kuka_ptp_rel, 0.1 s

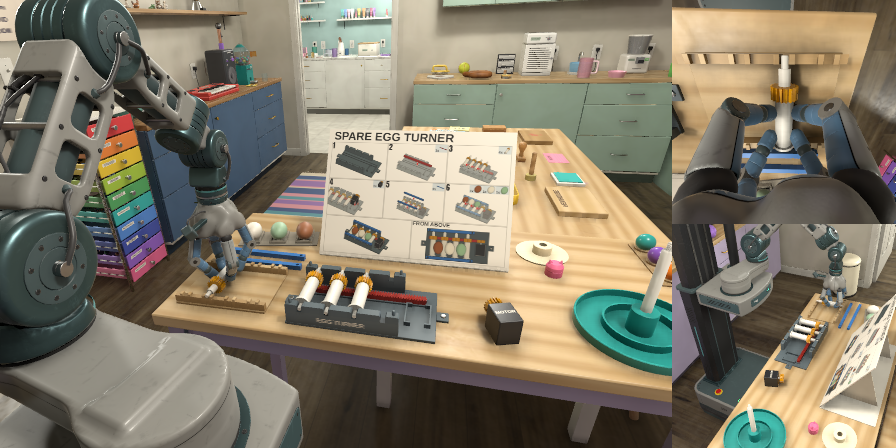R joints -81 76 35 104 0 42 -44, 479 199 35, 0 0 -100, 66 75 0, 31, tips 0 -25 157, 26 0 157, 0 25 157, -26 0 157. Torso joints 581. Base. Camera -148 -249 493, 85 27 -44, 28 -96 -4

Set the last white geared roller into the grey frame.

PTP_REL {A1 0.05, A2 -0.04, A3 -0.77, A4 0.06, A5 -0.01, A6 0.71, A7 0.00}
GRIP(16.0)
